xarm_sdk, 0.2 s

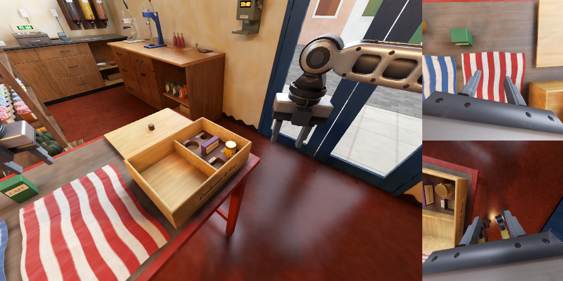R 458 -183 1002, 0 0 -100, -22 -98 0, 52. L 367 477 970, 21 16 -96, 57 -82 -1, 51. Base. Head 3 40. Camera 125 4 1275, 76 4 -64, 5 -100 0
right.set_servo_cartesian([458.4, -182.6, 1002.4, 180.0, -0.1, -12.7])
right.set_gripper_position(404)
left.set_servo_cartesian([367.5, 476.6, 969.8, -179.7, -15.3, 34.7])
left.set_gripper_position(393)
base.move(0.0, 0.0, 0.0)
head.move(3.0, 40.1)

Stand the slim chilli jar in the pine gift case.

left.set_servo_cartesian([339.4, 516.6, 966.7, -179.0, -17.0, 41.0])
base.move(-0.1, 0.1, 0.0)
head.move(3.0, 40.3)
